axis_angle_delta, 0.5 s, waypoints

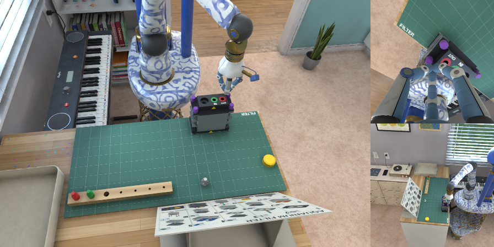R 323 252 187, 0 0 -100, 18 -98 -1, 0, tips 0 -7 146, 7 4 146, -7 4 146. Base. Camera 959 6 873, -59 9 -81, 12 99 2

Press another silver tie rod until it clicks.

position: 0.0 0.9 -2.8; rotation: -0.01 -0.01 -1.00 2.1; thumb: 0.0 0.4 -0.2; index: -0.6 -0.4 -0.3; middle: 0.6 -0.4 -0.3
base: 0.0 0.0 0.0
